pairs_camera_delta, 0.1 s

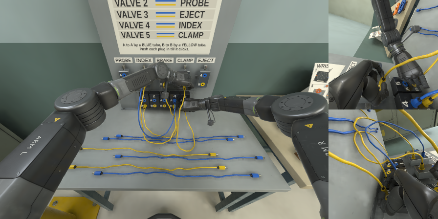R 126 5 762, -19 19 96, -98 -13 -16, 3, tips 18 34 106, 19 59 107, 7 45 63, -10 44 55, -23 42 51. L 113 -116 660, 19 21 96, -98 12 17, 3, tips 18 -34 106, 21 -58 108, 7 -45 62, -10 -43 56, -22 -42 50. Base. Head 0 38. Camera 561, 0 -75 -66

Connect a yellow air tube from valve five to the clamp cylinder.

R: position x=-1 y=+0 z=-1 grip=-3 thumb thumb_x=+1 thumb_y=+8 thumb_z=-4 index index_x=+1 index_y=-9 index_z=-6 middle middle_x=+0 middle_y=+0 middle_z=+0 ring ring_x=+0 ring_y=-1 ring_z=+0 little little_x=+0 little_y=+0 little_z=+0 | L: position x=-1 y=+0 z=+0 rotation rx=-0.1 ry=+0.0 rz=-0.1 grip=-3 thumb thumb_x=+2 thumb_y=-11 thumb_z=-5 index index_x=+0 index_y=+11 index_z=-6 middle middle_x=+0 middle_y=+0 middle_z=+0 ring ring_x=+0 ring_y=+0 ring_z=+0 little little_x=+1 little_y=+0 little_z=+0 | base forward=+0 left=+0 turn_left=+0.0
